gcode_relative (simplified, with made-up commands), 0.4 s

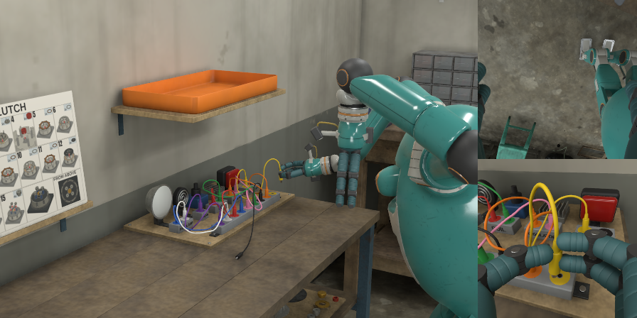R 536 -418 113, 97 1 -22, 2 -100 1, 3, tips 0 -12 130, 12 8 130, -12 8 132. L 232 370 325, 0 0 -100, 0 -100 0, 126, tips 0 75 145, 12 -74 147, -12 -74 147. Base. Camera 117 1714 752, 24 -93 -26, -97 -25 0

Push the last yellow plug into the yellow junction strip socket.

T1 G91 G1 X25.1 Y-2.2 Z-10.5 A-0.2 B-1.9 C7.2 S0.0
T1 M100 (thumb) 0.0 -4.8 5.1
T1 M100 (index) 0.0 3.4 2.4
T1 M100 (middle) 0.0 4.1 4.0
